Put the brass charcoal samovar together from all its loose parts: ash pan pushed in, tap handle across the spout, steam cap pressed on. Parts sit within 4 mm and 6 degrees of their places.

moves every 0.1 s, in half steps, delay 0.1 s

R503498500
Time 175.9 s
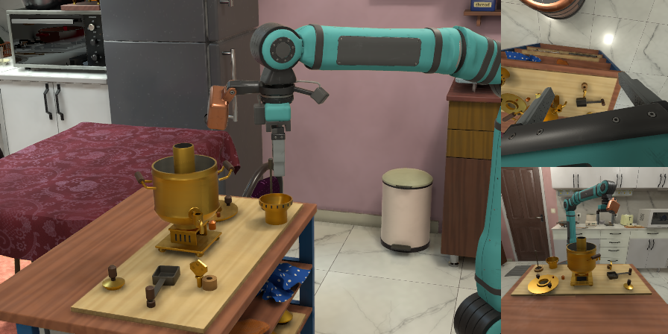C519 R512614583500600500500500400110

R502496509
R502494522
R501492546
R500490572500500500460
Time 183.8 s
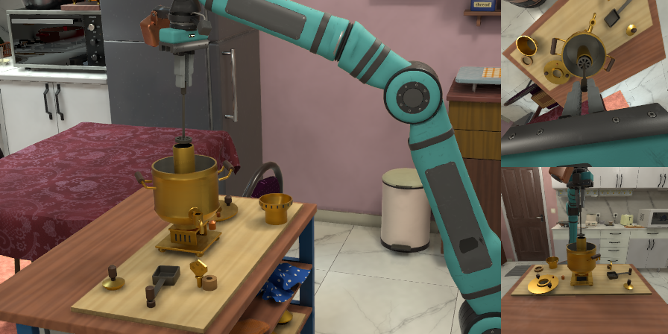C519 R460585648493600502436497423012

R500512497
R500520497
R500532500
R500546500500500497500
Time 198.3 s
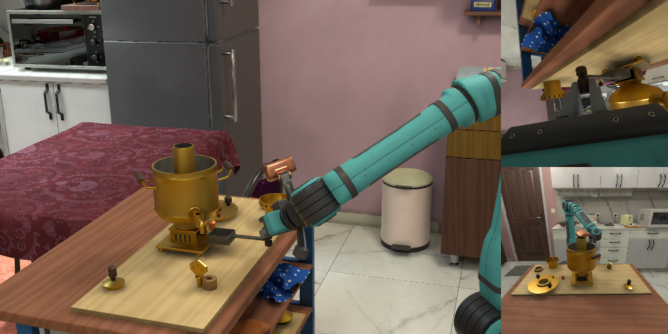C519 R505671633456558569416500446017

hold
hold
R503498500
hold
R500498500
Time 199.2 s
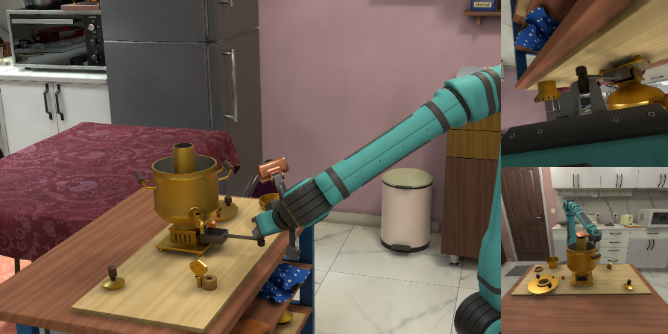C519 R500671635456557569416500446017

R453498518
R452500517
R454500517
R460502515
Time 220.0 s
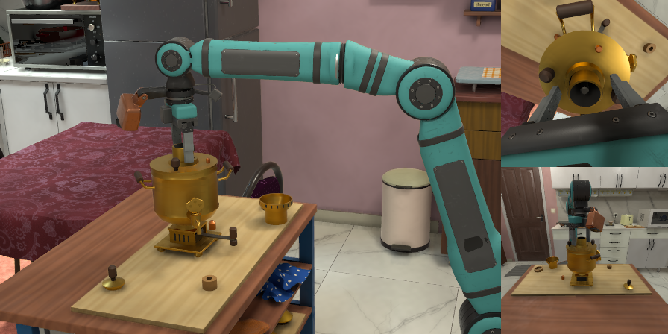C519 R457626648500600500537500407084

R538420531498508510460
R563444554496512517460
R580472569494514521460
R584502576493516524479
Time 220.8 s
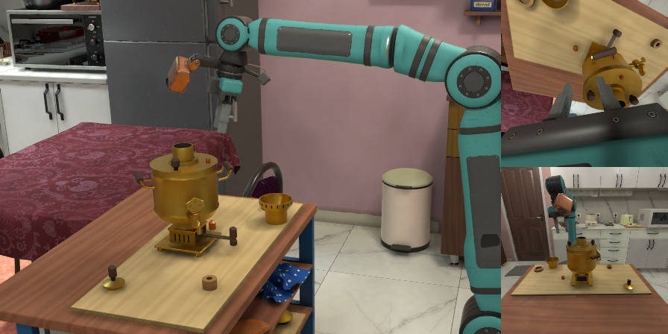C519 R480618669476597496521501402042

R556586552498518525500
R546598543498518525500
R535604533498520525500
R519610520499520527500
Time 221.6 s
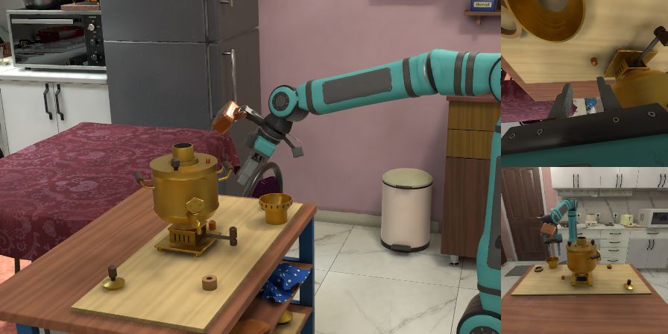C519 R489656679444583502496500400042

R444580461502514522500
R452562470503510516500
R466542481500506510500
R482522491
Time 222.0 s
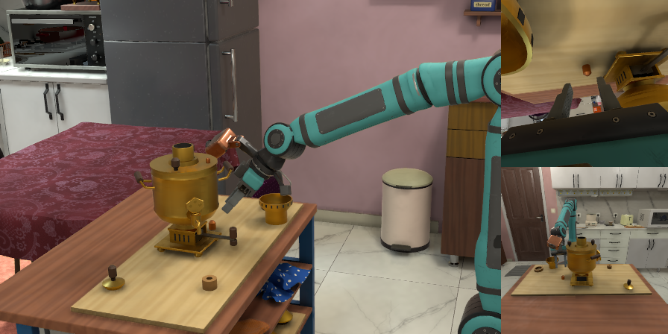C519 R479671673434575509487500401042

R492508496
hold
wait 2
R502496499
hold
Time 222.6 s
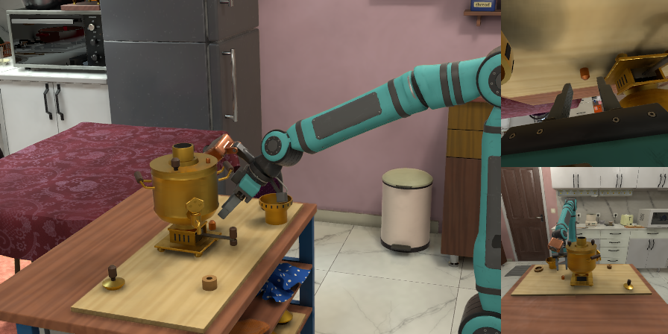C519 R477673673434574509486500401042

R500496497
hold
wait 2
R494504499
R486514501
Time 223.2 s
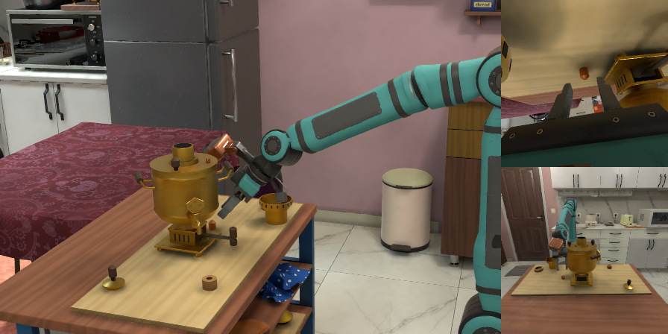C519 R477673673434574509486500401042

R471530503
R463540502
R466538502
R476526502
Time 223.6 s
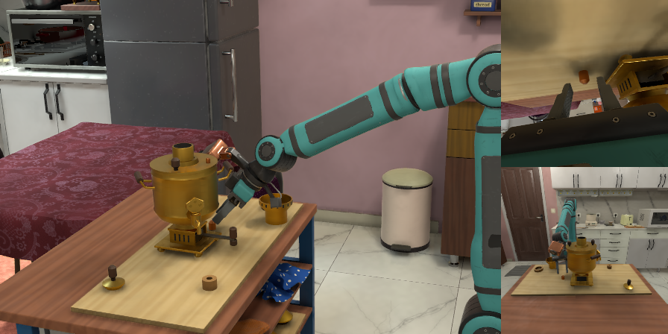C519 R472678673434574509486500401042

R488512502
hold
R499500498
hold
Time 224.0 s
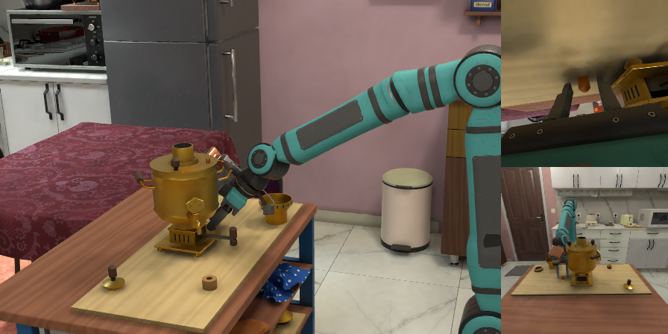C519 R469681674434574509486500401042

R502498499500500500460
R502498499500500500460
R502498499500500500470
R502498499
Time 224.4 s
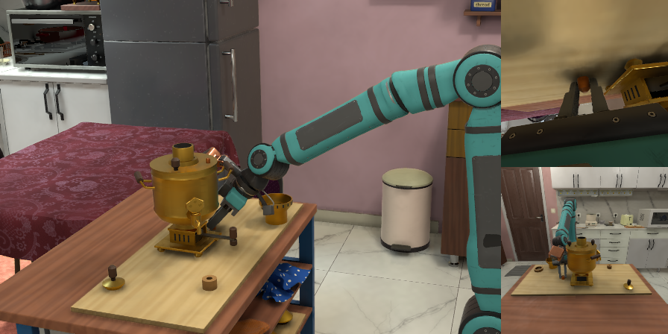C519 R469682674434574509486500401020

R506492498
R516484497
R531466500
R549446506
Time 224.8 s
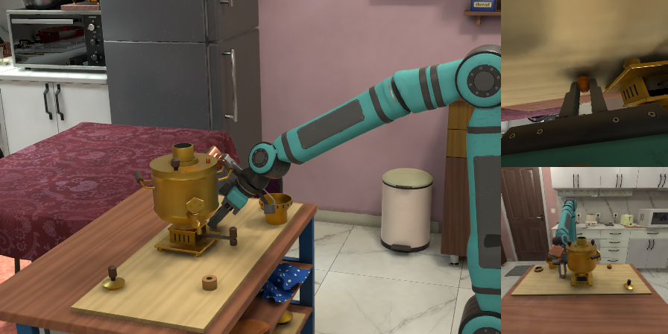C519 R470680673434575509486500401018

R562426522501498502500
R567416538500496500500
R555402535500494500500
R534388516500494500500
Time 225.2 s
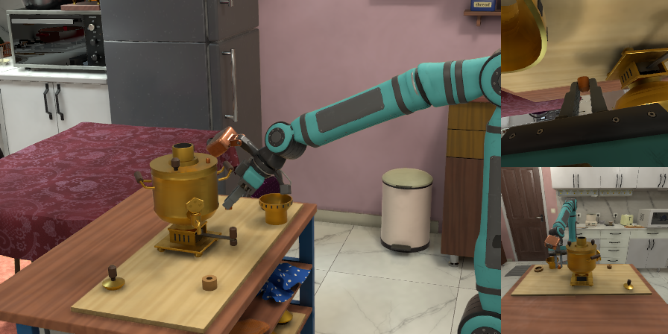C519 R481667678433574508488500401018

R514376491500494500500
R500374474500494500500
R491374464500494500500
R486378455500494500500
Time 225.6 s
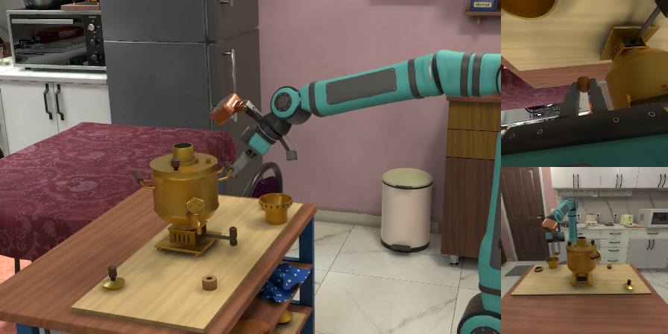C519 R484648677433574505492500400018

R483384444500494500500
R478392433500494500500
R471408418501494502500
R464430403500492503500
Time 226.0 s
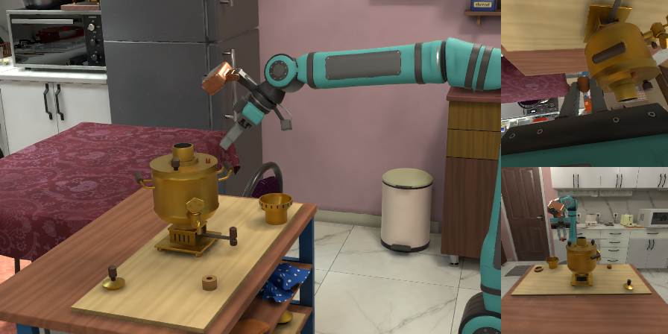C519 R479624666434575503496500400018

R462460394498492501500
R462488394498494501500
R470512416
R482524450
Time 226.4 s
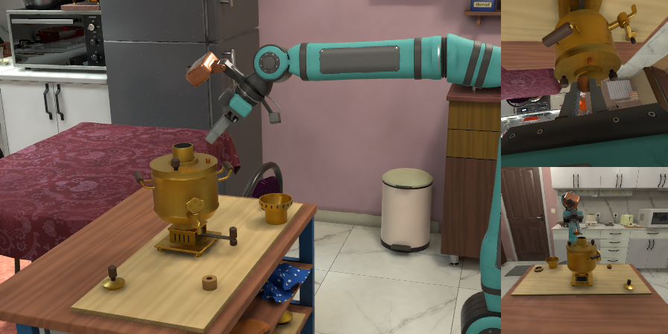C519 R472618647433574501499500400018

R495524481500498500500
hold
hold
R503498500
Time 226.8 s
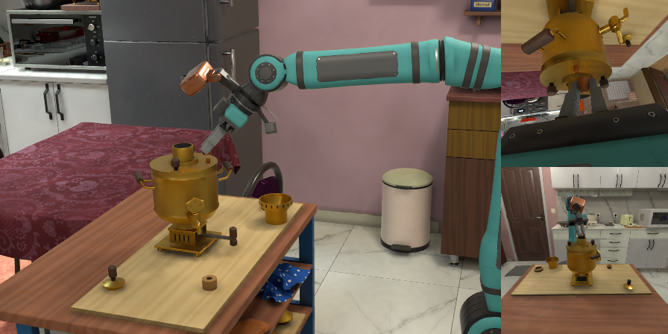C519 R470622643433574500500500400018

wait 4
R503500500
hold
hold
hold
R504500507
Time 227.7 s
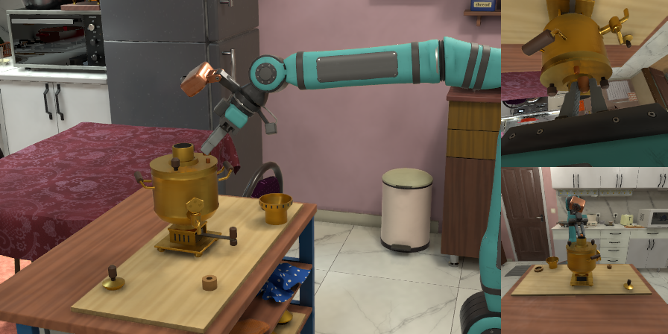C519 R470622643433574500500500400018

R505502512
R505508512
R504510507
R503514503
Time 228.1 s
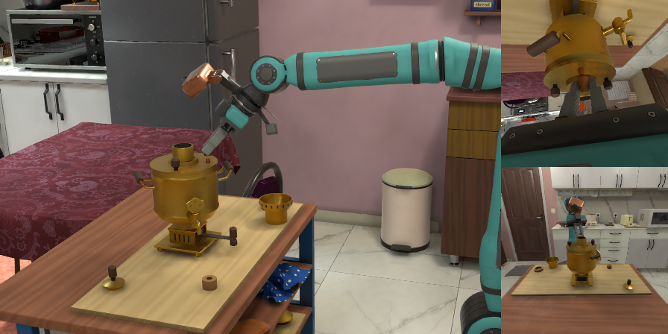C519 R471623645433574500500500400018

R501516502
R502518499
R499518498
R499518498
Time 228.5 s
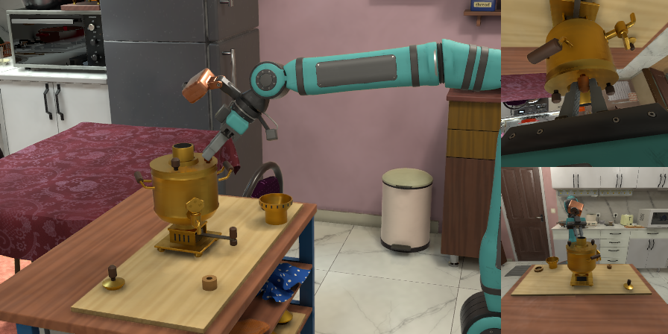C519 R471627646433574500500500400018

R499518498
R499520498
R497526500
hold
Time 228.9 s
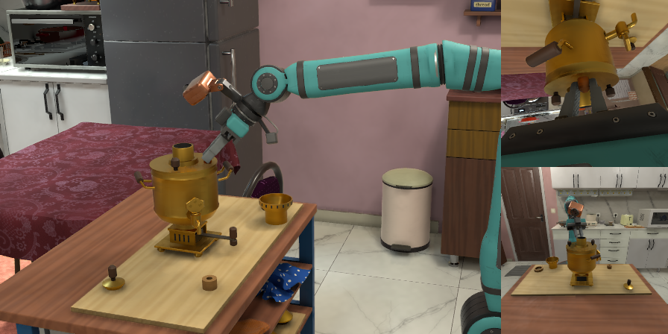C519 R470628645432573500500500400018

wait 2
R500512500500500497500
R503502500500500500500
R503498500
hold
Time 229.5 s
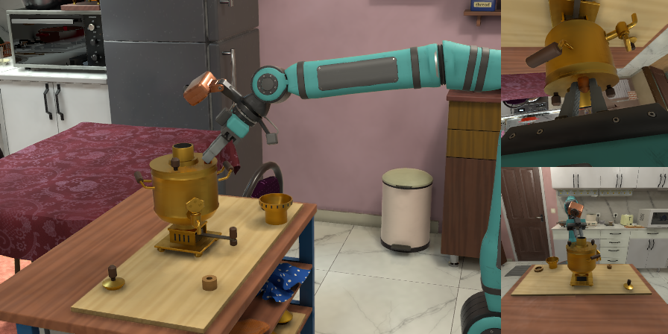C519 R470628646432573500500500400018

R503496497500504500500
R502496496500510500500
R501496494500514500500
R499496493501514502500
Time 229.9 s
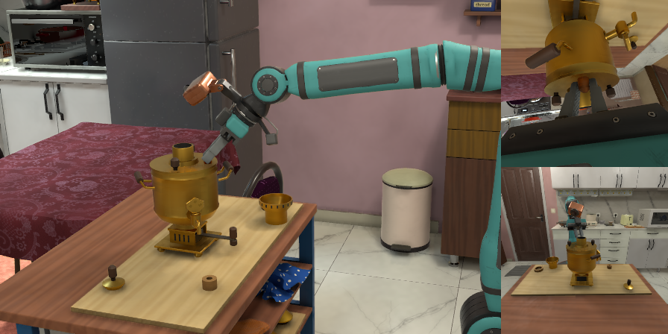C519 R470628645432573502498500400018

R499496493501516502500
R501496492500516500500
R499496493500514500500
R501496494500512500500
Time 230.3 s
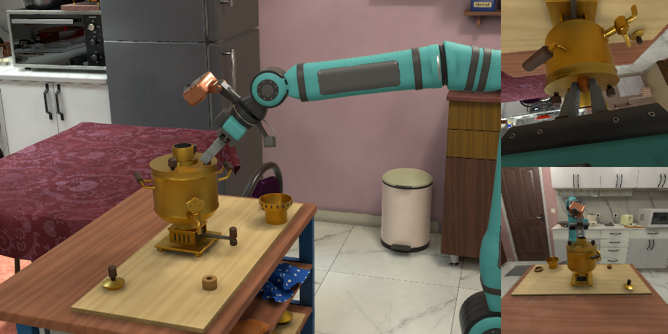C519 R470628644432573510487500401018

hold
hold
R502498499
hold
hold
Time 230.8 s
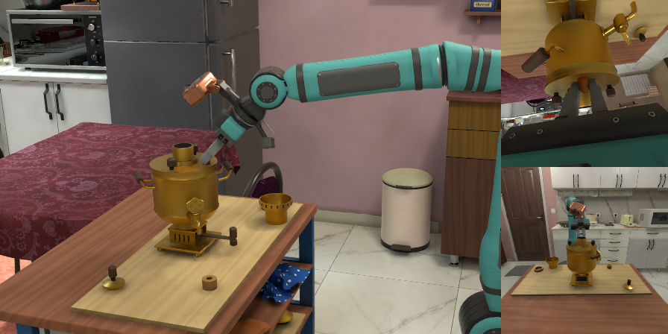C519 R470628643433573512482501402018

hold
R502496499500500500513
hold
hold
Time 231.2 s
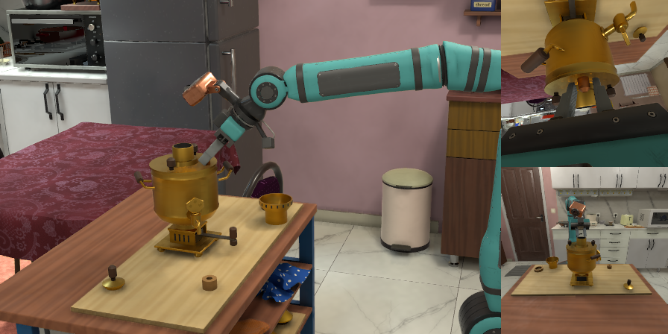C519 R470628643433573512482501402031

R503498500
R503496500
R503488500
R502472499
R502446499
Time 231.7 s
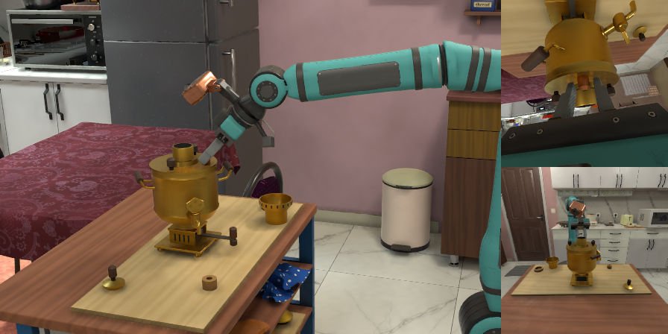C519 R470627643433573512482501402031

R508428504
R530442527498500488500
R556474555497500477500
R572514575495500468500
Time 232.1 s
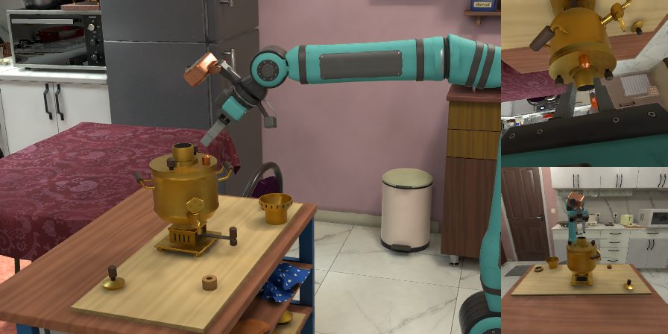C519 R473617646436576512483501402031

R578540578493500467500
R578560576495500465500
R575570573495500465540
R573578570495500465540
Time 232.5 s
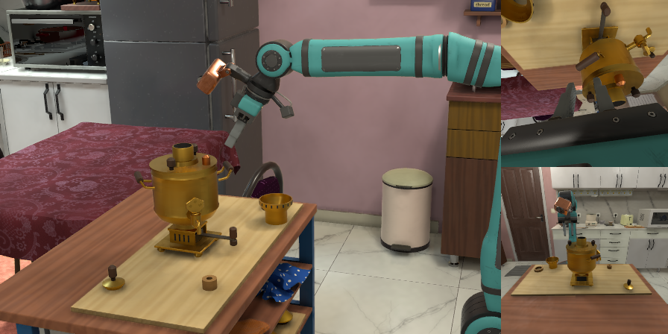C519 R486624660453588508483500401031

R569584568494500464540
R567588562495500463540
R564590559495500463531
R563592557496500464500
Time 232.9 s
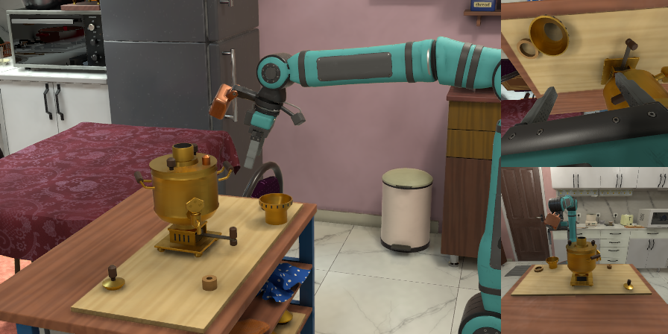C519 R499640672474596504483500401109

R560592554496500467500
R554588549496500470500
R546580540497500474500
R529562525498500481500
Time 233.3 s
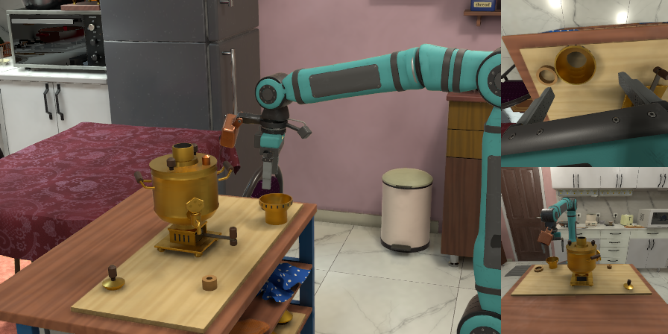C519 R509657682494600501483500401110

R517542512
R508520504
hold
hold
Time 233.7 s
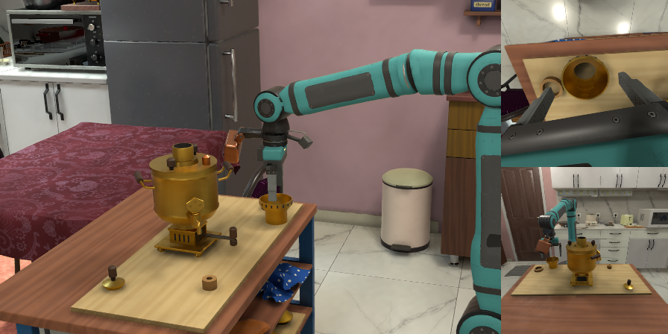C519 R512665684500600500483500401110

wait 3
R500496497
hold
hold
R502498496
hold
hold
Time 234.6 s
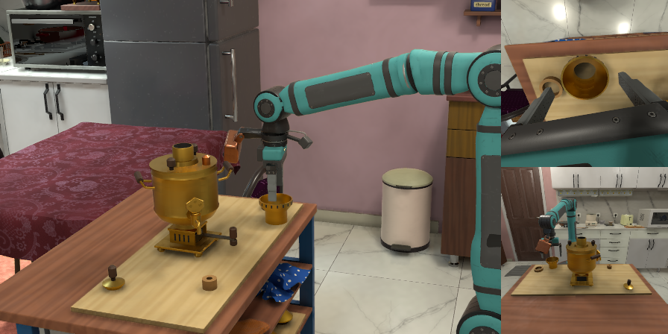C519 R512664684500600500483500401110

hold
R502504499
R502512499
R500526497
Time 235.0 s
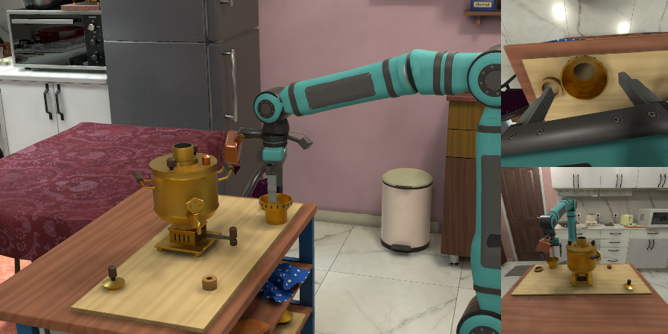C519 R512665684500600500483500401110

R500534497
R500532497
R503524497
R503512497
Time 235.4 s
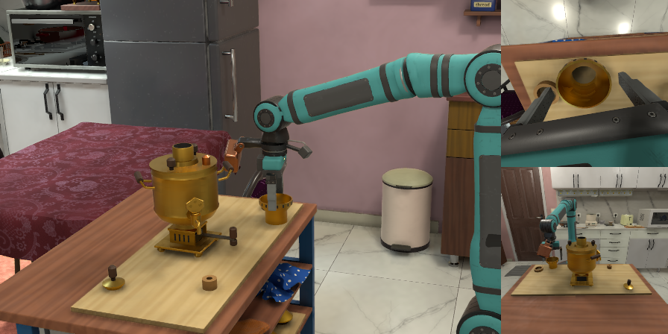C519 R512671684500600500483500401110

R502504499
hold
R502498499500502500460
R502496499500502500460
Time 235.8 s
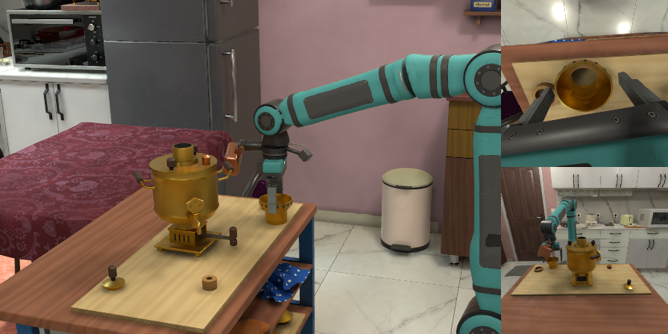C519 R512673684500600500483500401110

R502496499500500500460
R502498499500500500460
R502496499500500500490
R502486499500500500490
R500470497500500500490
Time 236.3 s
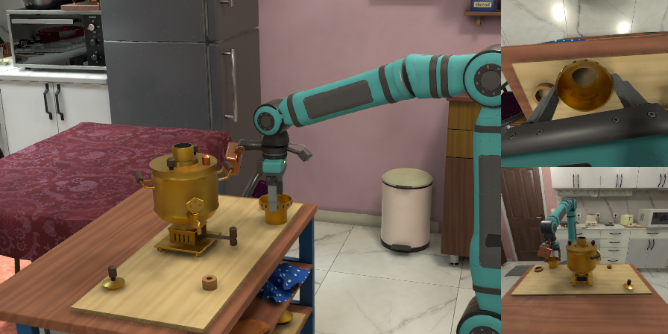C519 R512673684500600500483500402087

R494442492
R483416486
R471396477
R463388471
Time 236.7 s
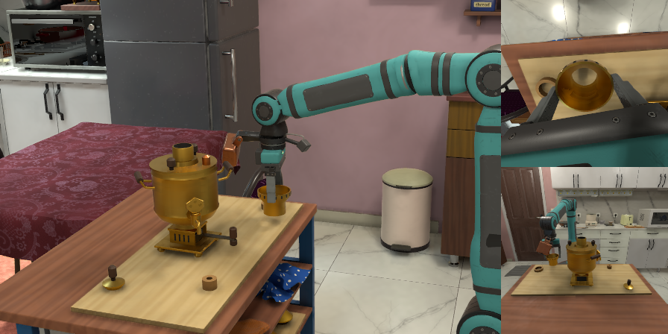C519 R510664683500600500483500402087

R458388468
R454388466
R451388465
R449390464500500500500
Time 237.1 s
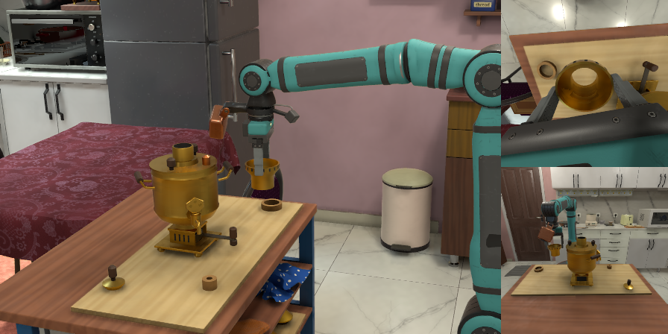C519 R504646678500600500483500402087

R447394461
R443396459
R437400456
R433404454
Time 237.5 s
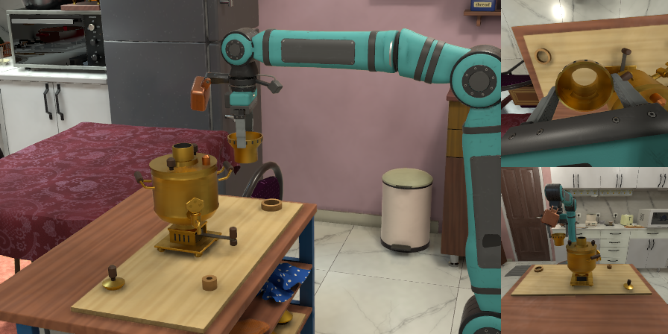C519 R492624671500600500483500401087

R428414448
R420424444
R412444438
R407462434
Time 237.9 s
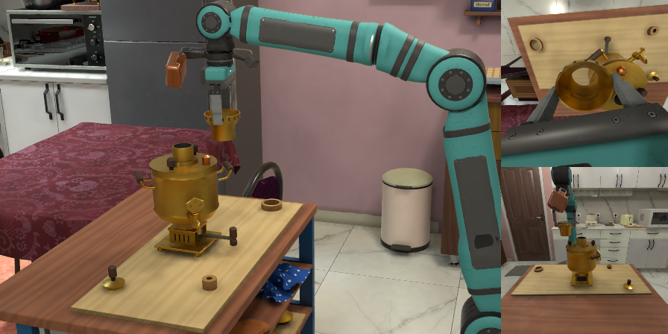C519 R481609663500600500483500402087

R409486437
R419504442
R446516459
R471520477
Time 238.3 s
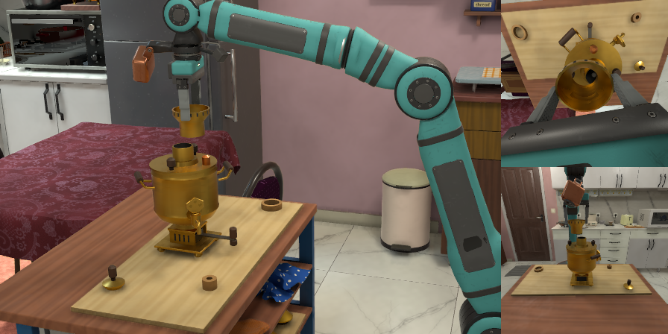C519 R463603652500600500483500401087

R492512491
R500504497
hold
hold
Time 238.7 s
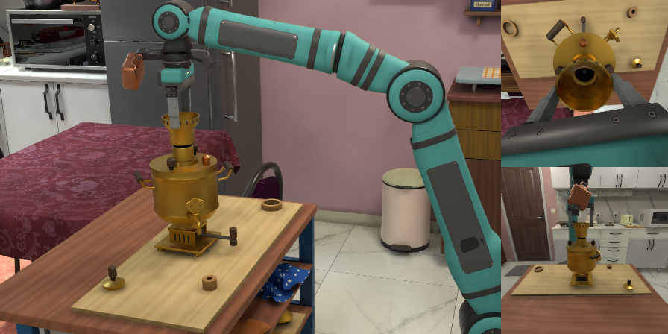C519 R457607648500600500483500402087

R502506499
R503514497
R503524497
R503528497
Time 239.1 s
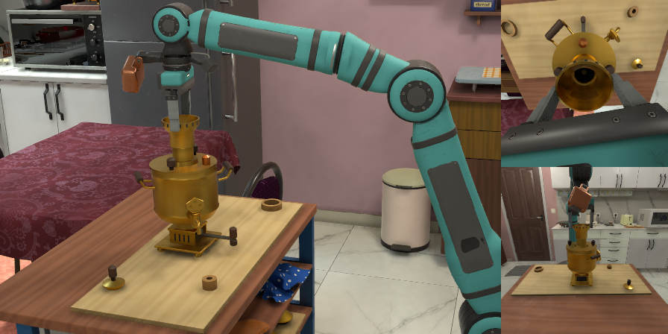C519 R457608648500600500483500402087

R503532497
R502532499
R503526500
R503518500
